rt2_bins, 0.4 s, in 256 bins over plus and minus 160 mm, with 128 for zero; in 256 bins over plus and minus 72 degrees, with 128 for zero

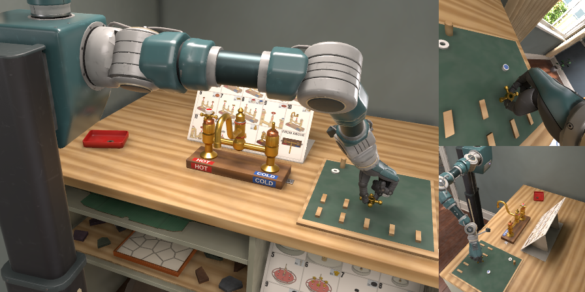R 358 -664 906, 0 0 -100, 60 -80 0, 7, tips 15 31 124, 15 63 125, 6 44 66, -10 41 59, -21 40 53. Base. Camera -636 -498 1512, 87 22 -45, 25 -97 2

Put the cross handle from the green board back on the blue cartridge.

0 137 151 170 128 128 128 255 129 131 127 129 125 127 128 129 127 128 129 127 128 129 128 128 128 128
